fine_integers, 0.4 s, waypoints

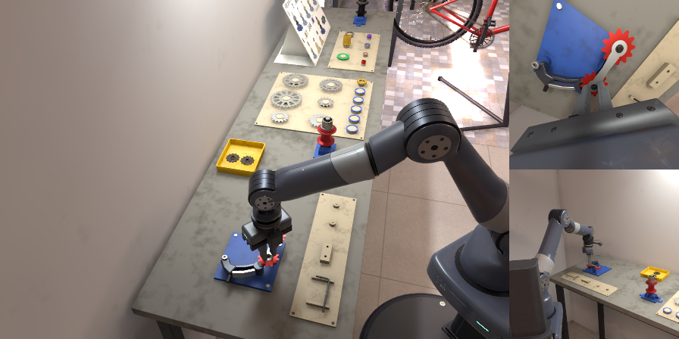R 532 -291 76, -1 0 -100, -100 -3 1, 16. Base. Camera 838 255 929, -34 -66 -67, -87 49 -4
53228,-29058,7643,22422,-21866,-95,1604,0,0,0

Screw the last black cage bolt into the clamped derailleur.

53281,-29098,7637,28962,-11980,-112,4,-37,-75,0
